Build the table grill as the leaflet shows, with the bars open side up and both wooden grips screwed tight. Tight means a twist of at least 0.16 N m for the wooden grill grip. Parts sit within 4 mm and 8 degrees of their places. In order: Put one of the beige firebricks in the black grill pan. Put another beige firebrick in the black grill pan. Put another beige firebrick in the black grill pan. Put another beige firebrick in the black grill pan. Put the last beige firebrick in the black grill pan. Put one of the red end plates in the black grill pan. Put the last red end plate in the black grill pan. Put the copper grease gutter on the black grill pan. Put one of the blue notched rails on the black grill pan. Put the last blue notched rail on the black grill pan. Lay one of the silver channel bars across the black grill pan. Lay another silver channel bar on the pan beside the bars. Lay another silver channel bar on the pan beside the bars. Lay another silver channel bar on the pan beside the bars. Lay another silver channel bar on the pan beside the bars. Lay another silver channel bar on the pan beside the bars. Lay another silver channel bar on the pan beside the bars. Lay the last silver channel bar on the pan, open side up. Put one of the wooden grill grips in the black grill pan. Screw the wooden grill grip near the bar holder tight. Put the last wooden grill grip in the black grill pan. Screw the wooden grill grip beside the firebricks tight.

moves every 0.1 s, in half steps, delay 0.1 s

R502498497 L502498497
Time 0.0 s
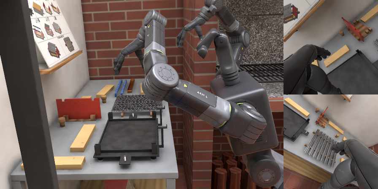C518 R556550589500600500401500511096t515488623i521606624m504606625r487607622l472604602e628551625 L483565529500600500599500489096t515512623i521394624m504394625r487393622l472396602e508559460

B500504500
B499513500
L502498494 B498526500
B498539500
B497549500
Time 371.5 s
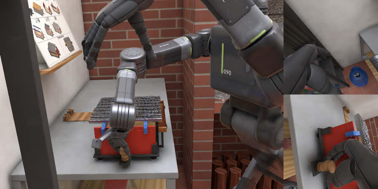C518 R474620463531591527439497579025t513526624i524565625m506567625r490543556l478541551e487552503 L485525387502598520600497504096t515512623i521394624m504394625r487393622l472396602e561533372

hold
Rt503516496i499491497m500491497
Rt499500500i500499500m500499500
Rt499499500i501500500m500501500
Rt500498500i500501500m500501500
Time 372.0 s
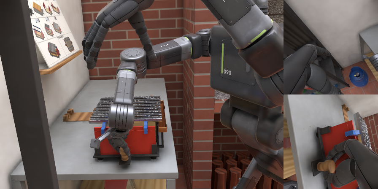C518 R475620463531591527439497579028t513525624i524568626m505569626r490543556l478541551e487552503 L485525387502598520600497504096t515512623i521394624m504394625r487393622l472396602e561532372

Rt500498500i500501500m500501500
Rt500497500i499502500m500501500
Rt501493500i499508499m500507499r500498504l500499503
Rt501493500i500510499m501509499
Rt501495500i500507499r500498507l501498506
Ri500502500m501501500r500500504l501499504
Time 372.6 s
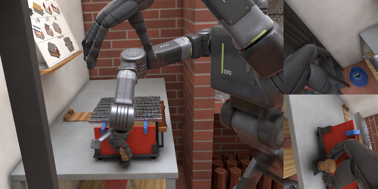C518 R475621462531591527439498579045t514518624i523577625m506577625r490541559l478540554e487552503 L485525387502598520600497504096t515512623i521394624m504394625r487393622l472396602e561532372

Ri500499500r500500504
Rl500500502
R501498503502488494500r500500502e501484491
R503498499506464487500t501500500r500500502l500500502e503462476
R504496498509438486500e503452481
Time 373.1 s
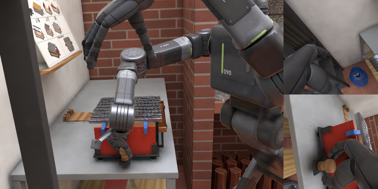C518 R475621463532590529434499575046t514516624i523578625m507577625r490541564l478539558e487548501 L485525387502598520600497504096t515512623i521394624m504394625r487393622l472396602e561533372

R507496497507420493500r500499501l501500501
R507498500502410497500e493460512
R509498501500408500500
R509498501500408500500
R510498504500406500500
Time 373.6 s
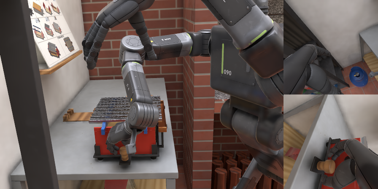C518 R475620462511587548402500522046t515516624i523577625m507577625r490540566l479539560e486540503 L485525387502598520600497504096t515512623i521394624m504394625r487393622l472396602e561533372

R510498504498408499500
R508498505498408499500
R508498505498414499500e484482570
R507498507500424500500e484502578
R504498500500446500500e489512559
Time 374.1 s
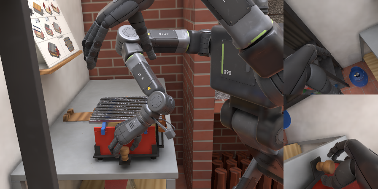C518 R476620463471587539420501440046t515516624i523577625m507577625r490540566l479539560e482533520 L485525387502598520600497504096t515512623i521394624m504394625r487393622l472396602e561533372

R500500486498472499500
R496500476
R495496473
R497498475t500502500
R492498471499500502500t500505500
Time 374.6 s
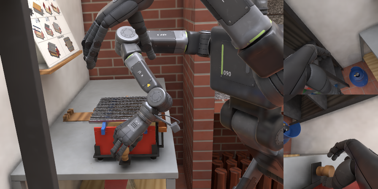C518 R475620459465587533432501426050t515512624i523577625m507577625r490540566l479539560e481534522 L485525387502598520600497504096t515512623i521394624m504394625r487393622l472396602e561533372

R484498473t500507500
R475496480t499509500
R468498491t498511500
R462500504t495514500
R462500519t492515499
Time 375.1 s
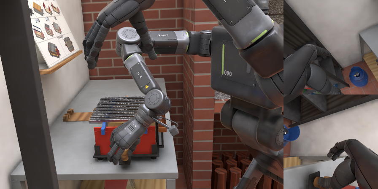C518 R473620453465588533433501426053t521509625i523577625m507577625r490540566l479539560e482535518 L485525387502598520600497504096t515512623i521394624m504394625r487393622l472396602e561533372

R471498531t489508499
R489498536t493501499e497492527
R502500539t494496500e497494527
R515502536t496490501e498496522
R527504529t500486502e499502513
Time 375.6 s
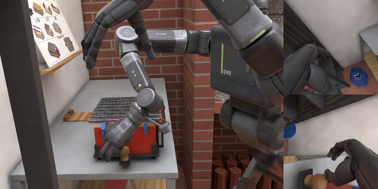C518 R467620459464587533433500426031t510531622i523577625m507577625r490540566l479539560e481533525 L485524387502598520600497504096t515512623i521394624m504394625r487393622l472396602e561533372

R534504517t503483502e499500502
R537504505t506483502
R538504488t510486502
R528498475t513494501
R515498469t510500500
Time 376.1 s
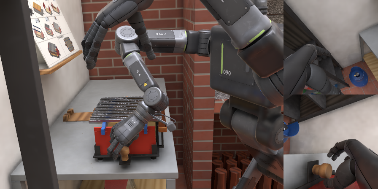C518 R474620460464587533433500426053t511509624i523577625m507577625r490540566l479539560e481534523 L485524388502598519600497504096t515512623i521394624m504394625r487393622l472396602e561533372

R500498469t506503500
R488500474t503505500
R478500482t500506500
R474498493t498507500
R469496504t495507500
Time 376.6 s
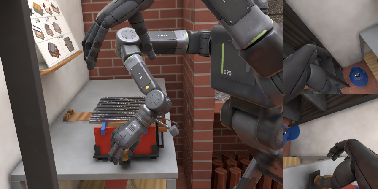C518 R473621454464587533432500426052t522510624i523577625m507577625r490540566l479539560e482535519 L485525387502598520600497504096t515512623i521394624m504394625r487393622l472396602e561533372

R468496517t493507500e497492519
R472498530t492505500e497488524
R484500537t490500500e496492528
R499500542t488496500
R511502542t486490501
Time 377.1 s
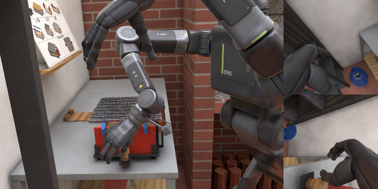C518 R467620455464587533432500426035t523527623i523577625m507577625r490540566l479539560e481534522 L485525387502598520600497504096t515512623i521394624m504394625r487393622l472396602e561533372

R525504539t487483502
R537506528t494478502
R543504515t501478502
R539502506t505485501
R527498505t507497501
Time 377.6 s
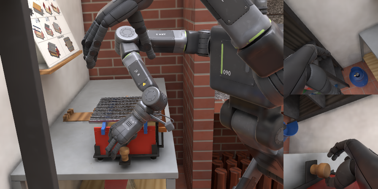C518 R473620462464587533432500426051t507511624i523577625m507577625r490540566l479539560e481534526 L485524388502598519600497504096t515512623i521394624m504394625r487393622l472396602e561533372

R516498508t507505500
Rt506508500
hold
hold
R503498502
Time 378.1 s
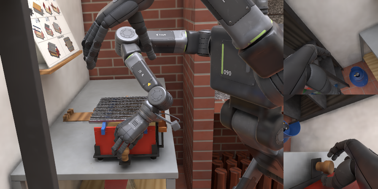C518 R476620463464587533432500426046t515516624i523577625m507577625r490540566l479539560e481535526 L485525387502598520600497504096t515512623i521394624m504394625r487393622l472396602e561533372

hold
R502502501
R501502498
R499502490
R497500479e503496476
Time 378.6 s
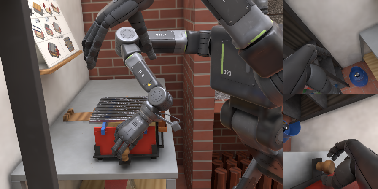C518 R476621462464587533432500426046t515516624i523577625m507577625r490540566l479539560e481535525 L485525387502598520600497504096t515512623i521394624m504394625r487393622l472396602e561533372

R497498475e503498476
R499496476t500501500e504498474
R495498473t500504500e503504481
R489498472t500506500e504504479
R480496476t500508500
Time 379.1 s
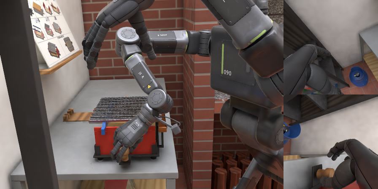C518 R475621456464587533432500426052t516510625i523577625m507577625r490540566l479539560e482535519 L485524387502598520600497504096t515512623i521394624m504394625r487393622l472396602e561532372

R470498484t499511499
R464498496t497512499
R463496510t493512499
R468496525t490508499
R481498533t493502500
